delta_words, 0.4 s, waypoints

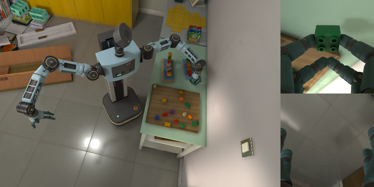R -618 1130 382, 0 100 0, 88 0 47, 112, tips 19 -66 131, 19 66 131, -19 66 131, -19 -66 131. L 582 1284 827, 7 97 -24, 97 -1 25, 25, tips 19 21 130, 19 -20 131, -19 -5 126, -19 5 126. Base. Camera 1358, 5 88 48, 100 -5 0

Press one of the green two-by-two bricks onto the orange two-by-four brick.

R right 0 L left 5 up 7 away 117 tipaway 1 cw 8 close 15t499484495i500526489m500510495r500490495 B500500500
